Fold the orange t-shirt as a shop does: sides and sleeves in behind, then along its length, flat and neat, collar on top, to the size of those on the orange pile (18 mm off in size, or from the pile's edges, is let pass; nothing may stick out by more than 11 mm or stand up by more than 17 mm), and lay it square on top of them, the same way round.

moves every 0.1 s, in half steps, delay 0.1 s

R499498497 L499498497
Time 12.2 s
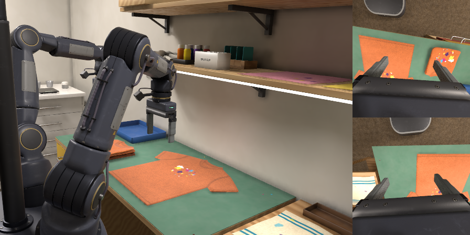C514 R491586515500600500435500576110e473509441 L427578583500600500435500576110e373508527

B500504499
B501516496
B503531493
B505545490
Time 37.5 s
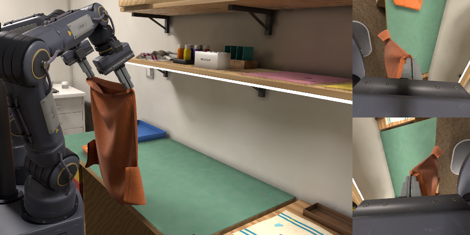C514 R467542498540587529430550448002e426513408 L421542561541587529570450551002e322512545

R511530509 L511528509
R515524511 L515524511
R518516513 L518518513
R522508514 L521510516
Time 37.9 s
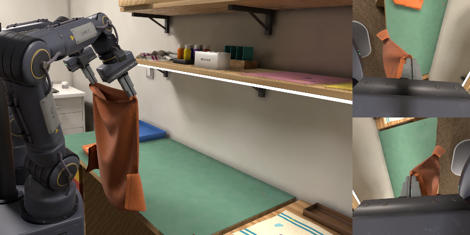C514 R470547500540587529430550448002e426513409 L424547563541587529570450551002e324512546

R524504518 L524504518
R528502523 L528500523
R532500525 L532502525
R535500527 L535502527
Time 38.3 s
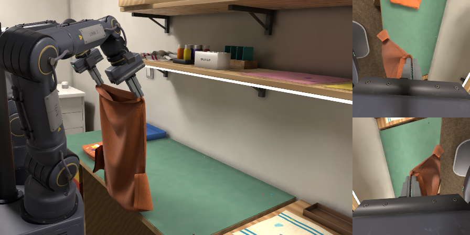C514 R476548505540587529430550448002e429510414 L430548568540587529570450551002e329510548

R538500526 L537500528
R538502526 L537500528
R537500528 L537500528
R535500527 L535500527
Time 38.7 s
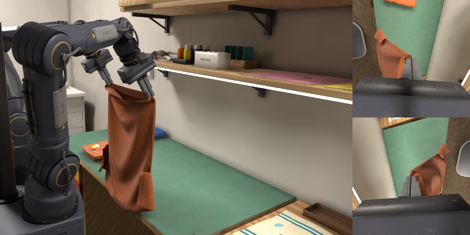C514 R485548511540587529430550448002e434508421 L439549574540587529570450551002e337507552

R534502526 L534502526
R533506523 L530506524
R529508521 L529508521
R529512521 L529512521
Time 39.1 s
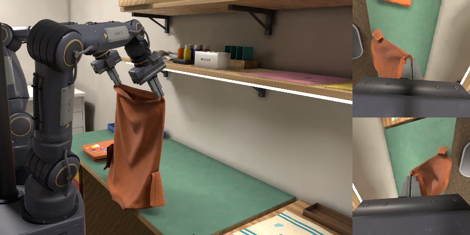C514 R492550516540587529430549448002e438507427 L446550579541587529570450551002e344507556

R528516523 L529516521
R529520521 L528520523
R529524521 L528524523
R528526520 L528526520501500498500
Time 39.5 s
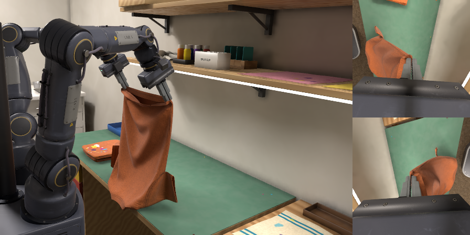C514 R498554521540587529430549448002e441506432 L452554584540587529570450551002e349506558

R526530519 L528530520
R528534520 L528534520
R528538520 L528536520
R528540520 L527540522
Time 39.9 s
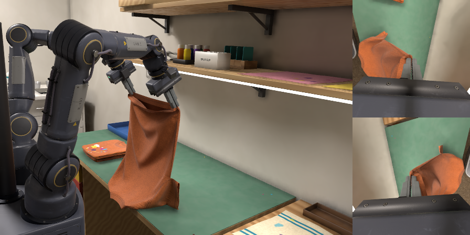C514 R504561525540587529430550448002e445506437 L458561588541586529570450551002e356507561

R526540519 L525542521
R526542519 L524542518
R524544518 L525544516
R522542517 L522542517
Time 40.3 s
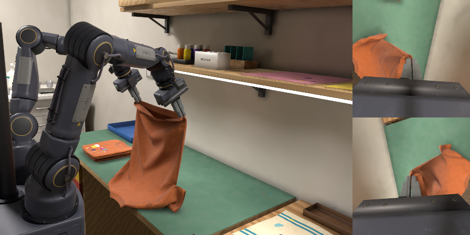C514 R511570530540587529430550448002e450507443 L464570593541586529570450551002e362508565

R521540516 L521540516
R518538513 L517538514
R515532511 L516532512
R511526509 L511526509
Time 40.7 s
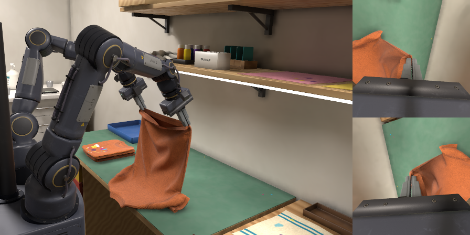C514 R515579533540587529430550448002e455508449 L469579597541586529570450551002e369510568

R509520508 L508522507
R507514504 L505514503
R503508502 L503508502
hold
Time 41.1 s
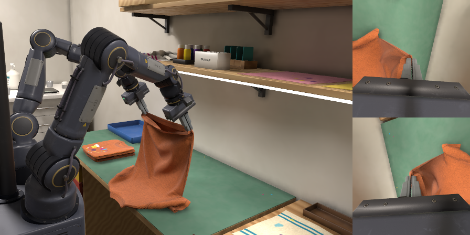C514 R518584535540587529430550448002e458510452 L471584598541586529570450551002e372511570

hold
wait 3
L499496497
hold
hold
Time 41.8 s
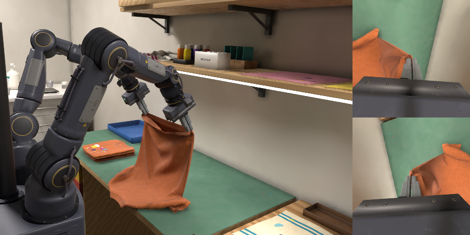C514 R518584535540587529430550448002e458510452 L471584598541586529570450551002e373511570

L497498498
hold
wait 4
R497498498
R495498497 L495498497 B502500500
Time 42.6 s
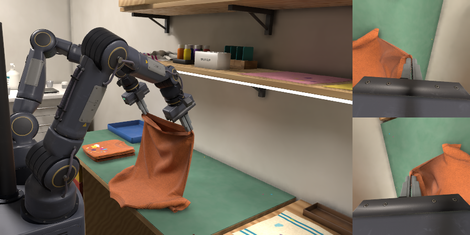C514 R517584535540587529430550448002e458510452 L471584598541586529570450551002e372511570

R492498493 L492498493 B504500500
R491500492 L491498492 B505500500
R487500490 L487500490 B507500500
R484498488 L484498488 B508500500
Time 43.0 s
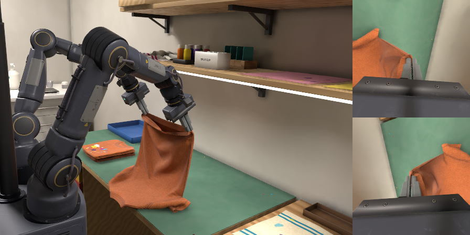C514 R517584535540587529430550448002e458509452 L471584598541586529570450551002e372510570

R482498487 L482498487 B510500500
R481498485 L481498485 B511500500
R478498483 L478498483 B512500500
R478498483 L478498483 B513500500
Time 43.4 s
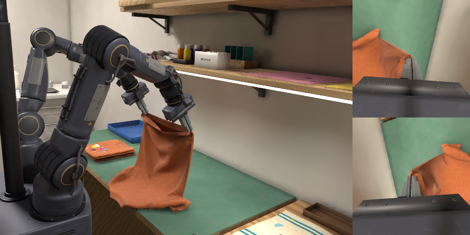C514 R517584535540587529430550448002e459508451 L471584598541586529570450551002e372509571

R474498481 L474498481 B514500501
R474498481 L474498481 B515500501
R472498480 L472498480 B516500500
R472498480 L472498480 B516500500
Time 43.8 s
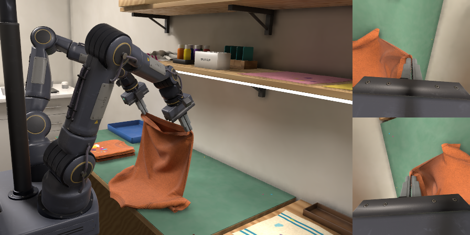C514 R517584535540587529430550448002e461507451 L470584598541586530570449551002e372508572

R471500479 L471500479 B516500500
R469498478 L469498478 B517500500
R470498476 L470498476 B517500500
R473500478 L473500478 B517500500
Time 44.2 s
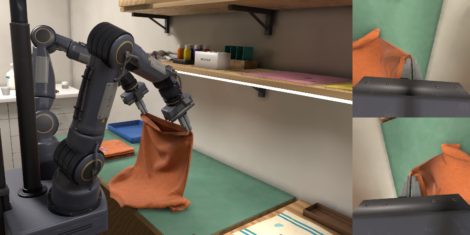C514 R517584535540587529430550448002e463506450 L470584598541586530570450551002e372507574

R471498479 L471498479 B517500500
R471498479 L471498479 B516500500
R472500480 L472500480 B515500501
R472498480 L472498480 B515500501
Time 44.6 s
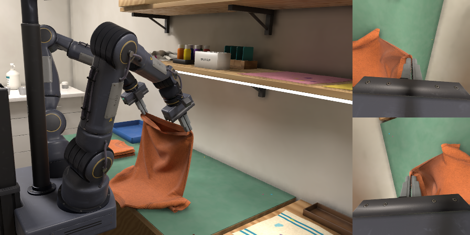C514 R517584535540587529430550448002e464506449 L470584598541586530570450551002e372506575

R476498482 L476498482 B514500500
R478500483 L478500483 B513500500
R479500484 L479500484 B512500500
R481498485 L480498487 B511500500
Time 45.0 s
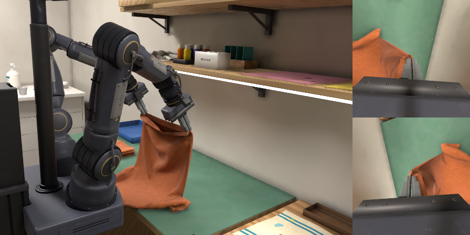C514 R516584535540587530431550448002e466506449 L470584597541586530569450551002e372506576

R482498487 L484498488 B510500500
R485498489 L485498489 B508500500
R489498491 L487498490 B506500500
R489498491 L489498491 B505500500
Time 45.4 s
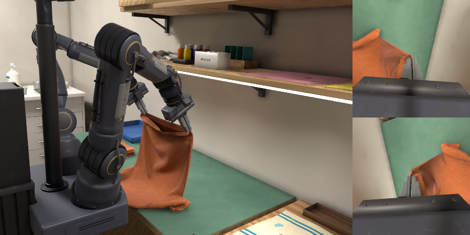C514 R516584535540587529430550448002e467507448 L470584598541586530569450551002e372507576

B503500500
R497500498 L497500498 B502500500
R497498498 L497498498
L497498498
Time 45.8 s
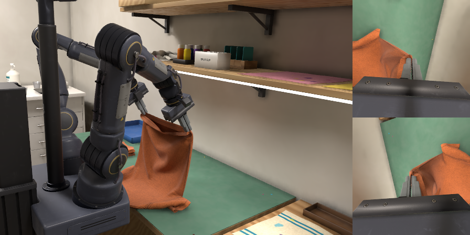C514 R516584535540587529430550448002e467507448 L470584598541586530570450551002e372507577

hold
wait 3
R502502501 L502502501
R505508503 L505506503
R510514506 L509514508
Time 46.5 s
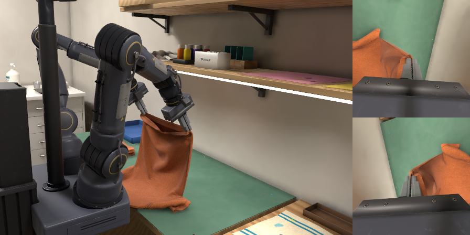C514 R517584535540587529431550448002e468507449 L470584598541586530570450551002e373507577

R515522511 L516522512
R521528516501500498500 L522530514501500498500
R527534517 L526534519
R530538519 L529538521
